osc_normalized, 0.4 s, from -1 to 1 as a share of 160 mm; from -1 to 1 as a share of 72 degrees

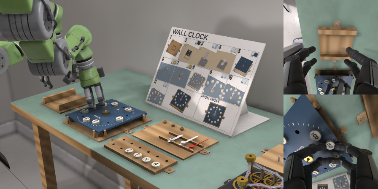R 465 115 30, 15 -9 -98, 56 83 1, 17, tips 20 -17 130, 18 16 130, -18 5 127, -18 -6 127. L 425 305 94, 0 0 -100, 100 0 0, 80, tips 18 48 147, 18 -48 147, -18 -48 146, -18 48 146. Base. Camera -297 -1075 588, 59 73 -35, 76 -65 -6

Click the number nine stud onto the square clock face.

[0.011, 0.016, 0.071, 0.000, 0.000, 0.000, 0.62, 0.000, -0.054, 0.010, 0.000, 0.072, 0.019, 0.000, 0.067, 0.019, 0.000, -0.067, 0.018, 0.004, 0.004, -0.003, 0.000, 0.000, 0.000, -0.27, 0.000, 0.000, 0.000, 0.000, 0.000, 0.000, 0.000, 0.000, 0.000, 0.000, 0.000, 0.000, 0.000, 0.000, 0.000]
